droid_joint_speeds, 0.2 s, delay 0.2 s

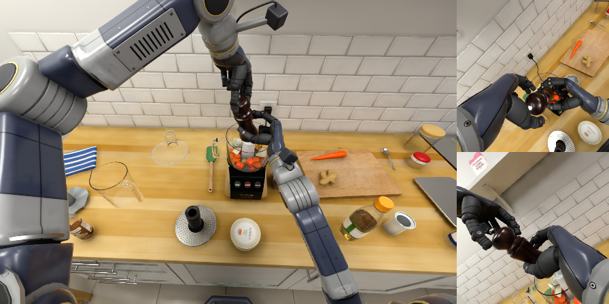R joints 39 14 -61 116 -8 -25 91, 541 -35 333, 59 80 -7, 77 -54 34, 36, tips 15 20 124, 24 71 126, 6 71 125, -10 43 56, -22 42 51. L joints 14 110 -71 69 90 -90 43, 528 -13 406, -21 -6 -98, -93 31 19, 64, tips 15 -7 124, 24 -86 126, 6 -86 125, -10 -41 66, -22 -39 59. Torso joints 694. Base. Head 2 46. Camera 115 3 656, 69 2 -72, 4 -100 0

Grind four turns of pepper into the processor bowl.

[-0.02, 0.02, 0.01, 0.01, 0.00, -0.02, 0.02, 0.78, 0.000, 0.000, 0.000, 0.000, 0.000, 0.000, 0.000, 0.000, 0.000, 0.000, 0.000, 0.000, 0.000, 0.000, 0.000, 0.00, 0.11, -0.14, -0.04, 0.23, -0.29, 2.14, 0.34, 0.000, 0.000, 0.000, 0.000, 0.000, 0.000, 0.000, 0.000, 0.000, 0.000, 0.000, 0.000, 0.000, 0.000, 0.000, -0.006, 0.000, 0.000, 0.00, 0.00, 0.00]
